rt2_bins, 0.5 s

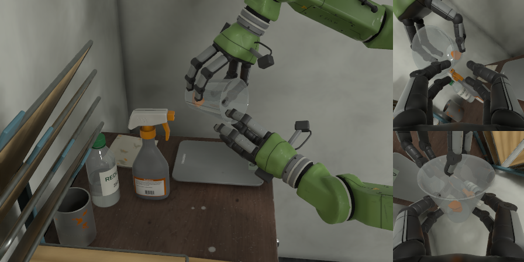R 523 -124 259, 49 17 -86, 62 63 47, 65, tips 18 -41 146, 18 39 146, -18 35 146, -18 -37 146. L 478 -82 206, 79 -59 16, -24 -55 -80, 28, tips 18 22 146, 18 -22 146, -18 -22 146, -18 22 146. Camera 468 644 659, 9 -84 -54, -99 -10 0

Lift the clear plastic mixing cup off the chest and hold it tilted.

0 124 131 137 100 94 130 154 128 128 128 128 128 128 128 128 128 128 128 128 132 125 128 108 105 129 197 128 128 128 128 128 128 128 128 128 128 128 128
